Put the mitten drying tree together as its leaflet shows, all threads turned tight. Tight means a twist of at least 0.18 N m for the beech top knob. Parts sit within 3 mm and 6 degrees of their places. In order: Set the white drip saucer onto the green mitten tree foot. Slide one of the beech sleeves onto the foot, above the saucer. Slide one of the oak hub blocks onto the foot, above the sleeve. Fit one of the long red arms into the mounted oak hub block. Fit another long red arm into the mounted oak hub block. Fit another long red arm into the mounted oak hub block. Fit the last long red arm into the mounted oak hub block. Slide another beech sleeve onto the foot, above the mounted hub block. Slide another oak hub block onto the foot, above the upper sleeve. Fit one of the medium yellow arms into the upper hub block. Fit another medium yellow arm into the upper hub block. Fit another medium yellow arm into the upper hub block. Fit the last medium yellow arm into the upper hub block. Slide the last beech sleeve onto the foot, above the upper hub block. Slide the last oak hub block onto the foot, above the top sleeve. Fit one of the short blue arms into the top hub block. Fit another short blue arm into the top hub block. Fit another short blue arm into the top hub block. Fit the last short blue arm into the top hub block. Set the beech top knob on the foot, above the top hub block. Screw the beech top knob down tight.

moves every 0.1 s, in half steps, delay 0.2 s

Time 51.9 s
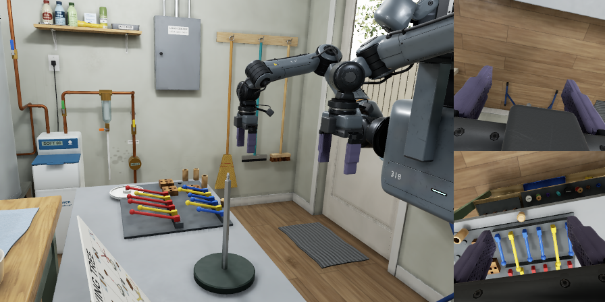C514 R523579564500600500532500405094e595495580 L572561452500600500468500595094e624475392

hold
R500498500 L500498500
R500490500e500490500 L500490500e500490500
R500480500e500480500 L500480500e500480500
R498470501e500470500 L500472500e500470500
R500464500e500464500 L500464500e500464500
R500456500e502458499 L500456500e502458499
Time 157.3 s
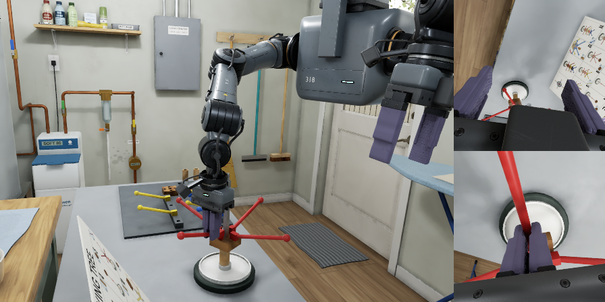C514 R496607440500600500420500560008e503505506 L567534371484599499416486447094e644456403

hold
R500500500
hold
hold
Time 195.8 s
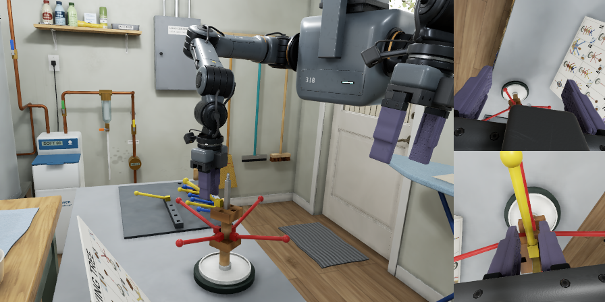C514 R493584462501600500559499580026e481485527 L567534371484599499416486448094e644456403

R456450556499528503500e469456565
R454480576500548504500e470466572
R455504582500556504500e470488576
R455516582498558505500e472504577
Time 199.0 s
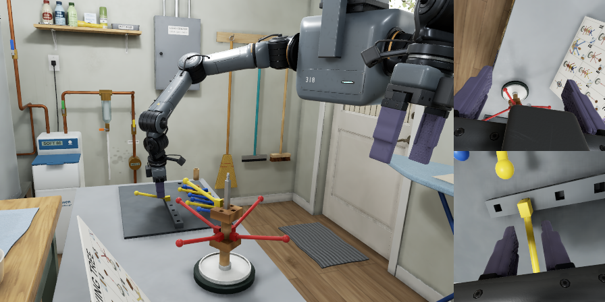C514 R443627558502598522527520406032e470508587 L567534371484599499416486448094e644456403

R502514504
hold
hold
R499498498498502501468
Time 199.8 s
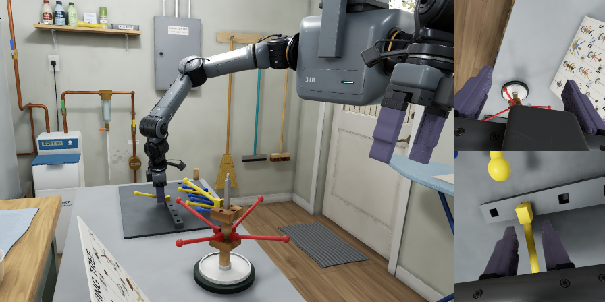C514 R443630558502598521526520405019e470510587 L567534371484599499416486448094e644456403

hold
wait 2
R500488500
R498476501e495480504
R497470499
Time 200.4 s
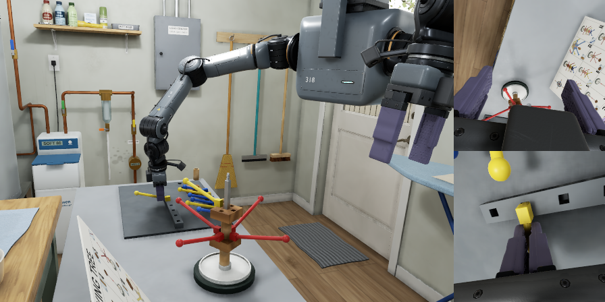C514 R443629558502598521526520406008e470509587 L567534371484599499416486447094e644456403

R497466499
R497454499
R498444494500496500500
R510444478500482500500
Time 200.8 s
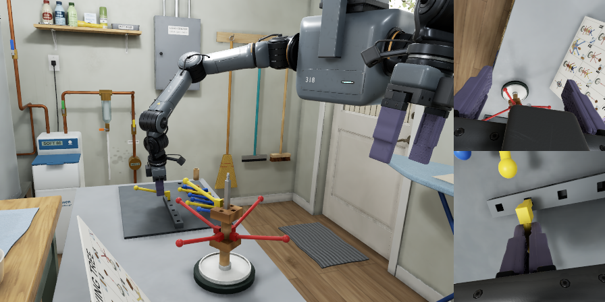C514 R443623558502598521526520406008e470504590 L567534371484599499416486448094e644456403

R525452461500466500500
R532464452500458500500
R533476449500458500500
R534480448500456500500e493484475
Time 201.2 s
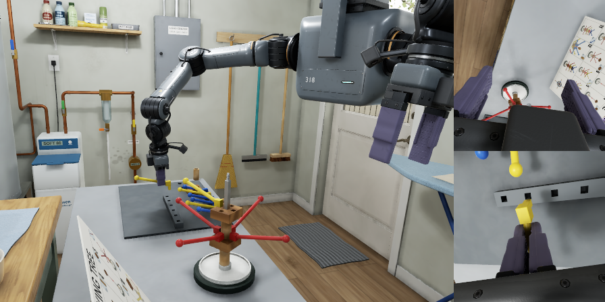C514 R447611551497598520546519413008e469499591 L567534371484599499416486447094e644456403

R536480447498456501500
R534480448499456503500
R536482447498456501500
R535482446498456501500
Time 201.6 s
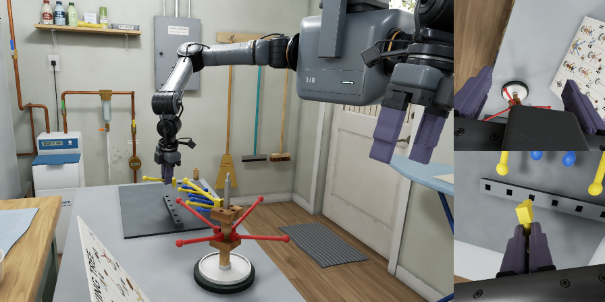C514 R454607541490598518569519431008e468496586 L567534371484599499416486448094e644456403

R534480448498458501500
R536480447498458501500e497484467
R536482447500456500500
R538482447498456501500
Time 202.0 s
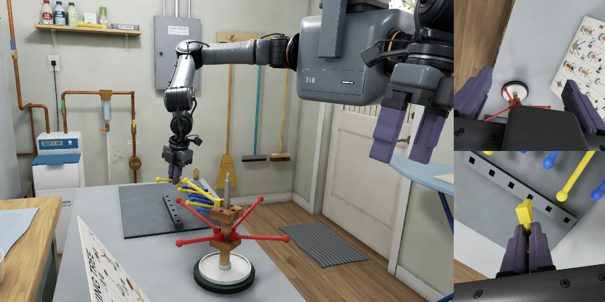C514 R461602529484598512588520457008e467493580 L567534371484599499416486448094e644456403

R538480447497456499500
R539478444497456499500
R543476438498456501500
R550476433498456501500e501484445
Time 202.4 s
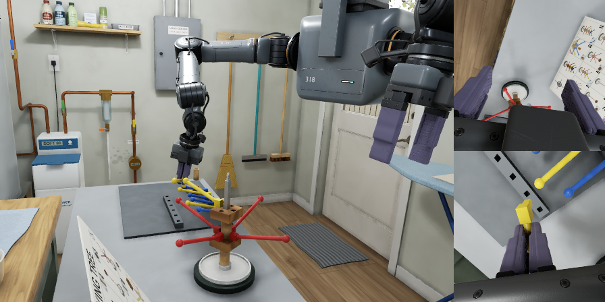C514 R470598517481598505597519489008e467491573 L567534371484599499416486447094e644456403

R551474426497458499500e504482437
R556470422499458498500
R561468419499458498500
R560470418497462499500
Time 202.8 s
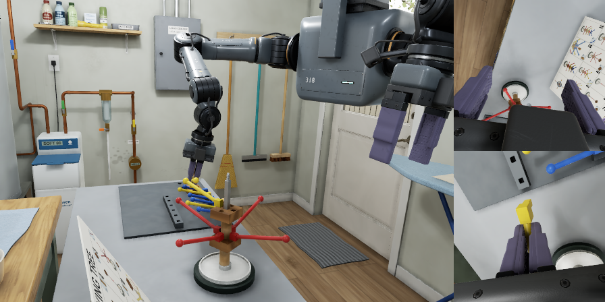C514 R481592502481598497596519521008e468488560 L567534371484599499416486448094e644456403

R560470418498468501500e522484423
R560468418500470500500e527480421
R561468415499472498500e532478423
R561470419499474498500
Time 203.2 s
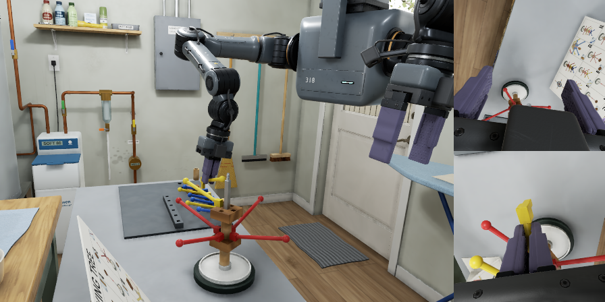C514 R494585484482598491586520547008e473484543 L567534371484599499416486448094e644455403

R562466417497476499500
R562468417498478501500
R561470419500476500500
R554476423499478498500
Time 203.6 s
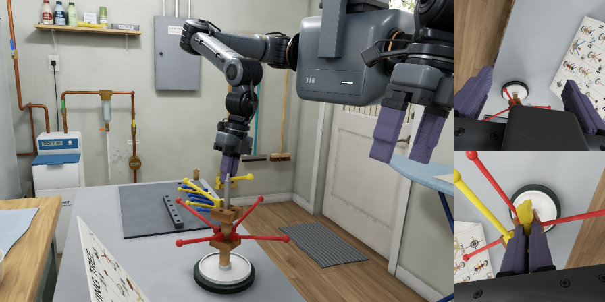C514 R508578465485598488576519563008e482481527 L567534371484599499416486448094e644456403

R545484433497480499500e540490452
R522506460498486501500
R498524486500492500500
R490522498
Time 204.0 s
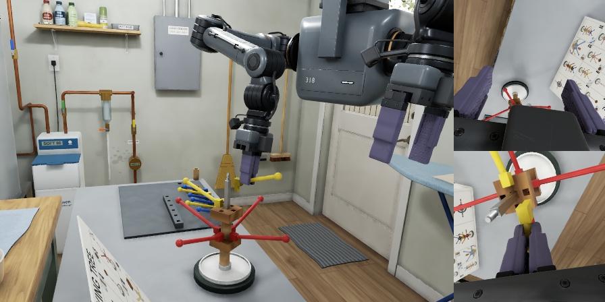C514 R519574450488598485565519574008e490480516 L567534371484599499416486448094e644456403

hold
hold
hold
R493504488
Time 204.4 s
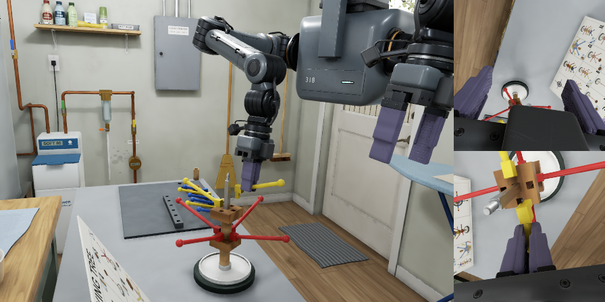C514 R518578449488598485563519575008e490482516 L567534371484599499416486448094e644456403

R487512475500502500500
R488522477
R494526485
R495524493
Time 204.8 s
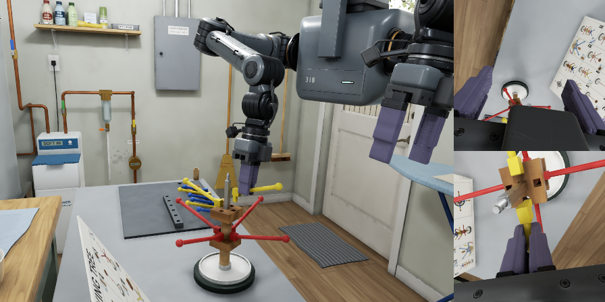C514 R516581445488598485564519575008e492484514 L567534371484599499416486447094e644456403

R499518498
R500514500
R500512500
hold
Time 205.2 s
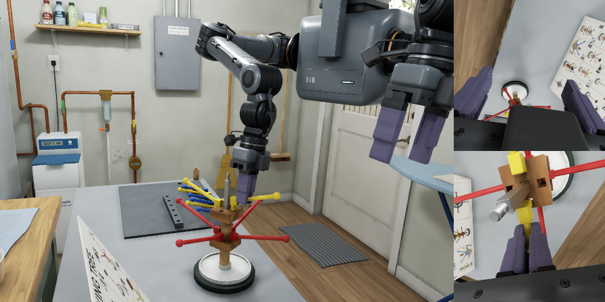C514 R515585444488598485564519575008e492487514 L567534371484599499416486448094e644456403

hold
hold
R500508500
R501514502
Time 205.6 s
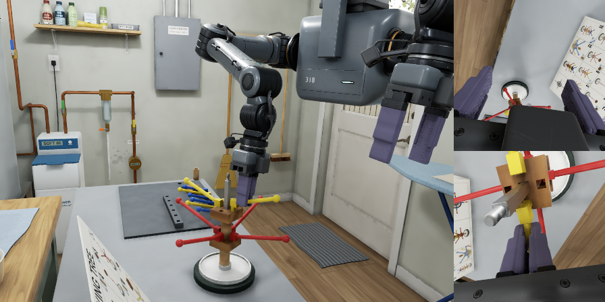C514 R515585444488598485564519575008e492487514 L567534371484599499416486448094e644456403

R501516502
R501516502500500500518
hold
hold
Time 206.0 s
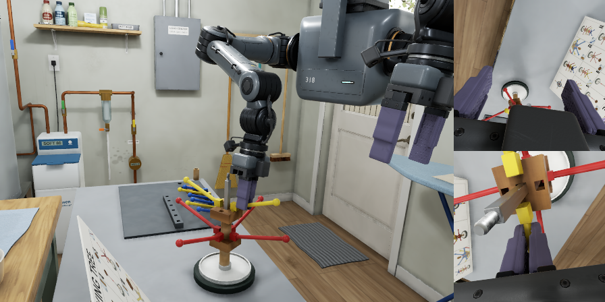C514 R515589444488598485564519575008e492489513 L567534371484599499416486448094e644456403

hold
hold
hold
R504480500
R510458502
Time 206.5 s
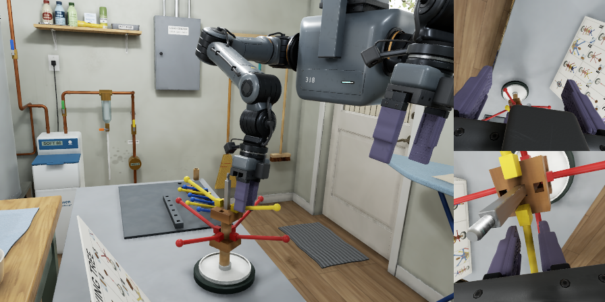C514 R516589445488598485564519575026e492489513 L567534371484599499416486448094e644456403

R519440503500498500500e501458502
R526436511501492497506
R515470546503482497500
R496512582505474496500
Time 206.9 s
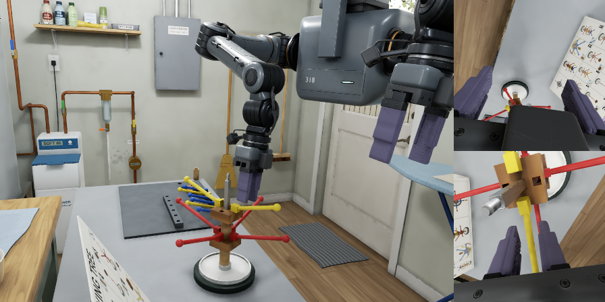C514 R519579445489598485563519576026e492482514 L567534371484599499416486448094e644456403

R486534600504470494500
R484536600504470494500
R484538600505470496500e455506572
R483538598505470496500
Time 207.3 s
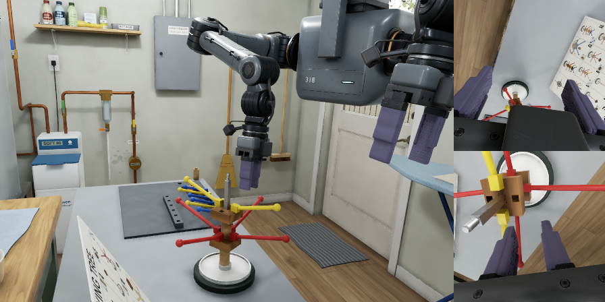C514 R517582466496599486545514588032e480483529 L567534371484599499416486448094e644456403

R482538601505470496500
R482538601505470496500
R484538600505470496500
R484538600505470496500e478512575
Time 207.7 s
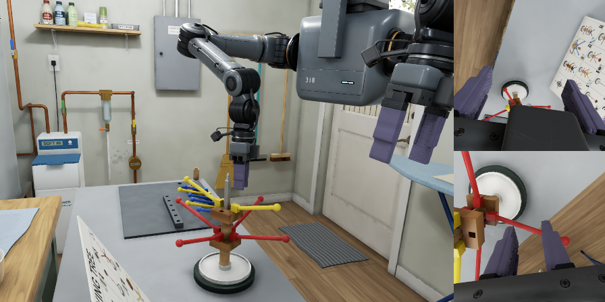C514 R514591488502599489523511597032e472486546 L567534371484599499416486448094e644456403

R482538601506470498500e482508571
R482536599506470498500e485522582 Le500500500
R482536601507470497500e487536597
R482538601506470498500e497544604
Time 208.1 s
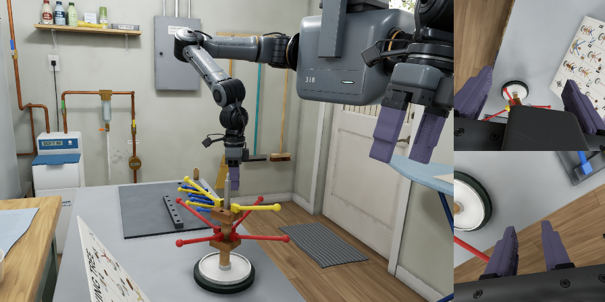C514 R511598507505600493504507600032e468489563 L567534371484599499416486448094e644456403

R482538599506470499500e503540599
R482540599506470499500e512538595
R484544585504474500500e514532583
R487550571504480500500e517536565
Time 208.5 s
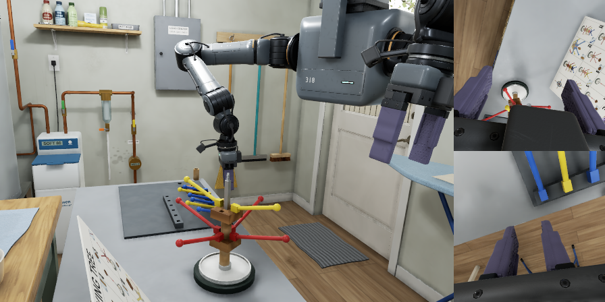C514 R507606529508600499481502598032e468498586 L567534371484599500416486448094e644456403

R492548543504488500500e511532535
R496540521502494499500
R498524505
hold
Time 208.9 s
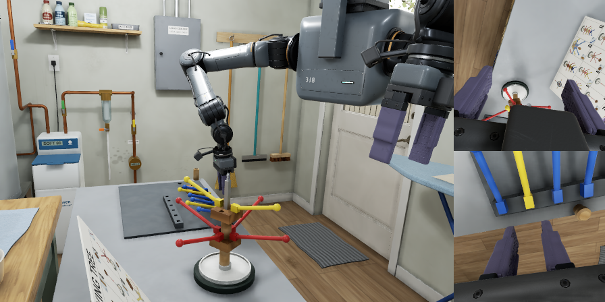C514 R504616542508600503468500595032e471505594 L567534371484599499416486447094e644456403

hold
hold
hold
R484506494
R468514487
